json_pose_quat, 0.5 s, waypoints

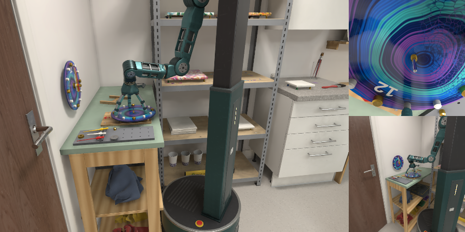R 324 253 910, 1 3 -100, -72 69 1, 148, tips 0 -84 153, 73 42 153, -80 46 149. Base. Camera -448 1109 1330, 47 -80 -38, -86 -50 0
{"arm": {"position": [0.324, 0.253, 0.910], "rotation": [0.011, -0.392, 0.920, 0.012], "gripper": 0.148, "thumb": [0.000, -0.084, 0.153], "index": [0.073, 0.042, 0.153], "middle": [-0.080, 0.046, 0.149]}, "base": [0.000, 0.000, 0.000]}

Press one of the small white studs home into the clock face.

{"arm": {"position": [0.320, 0.247, 0.891], "rotation": [-0.024, -0.391, 0.920, -0.030], "gripper": 0.145, "thumb": [0.000, -0.084, 0.152], "middle": [-0.065, 0.038, 0.156]}}
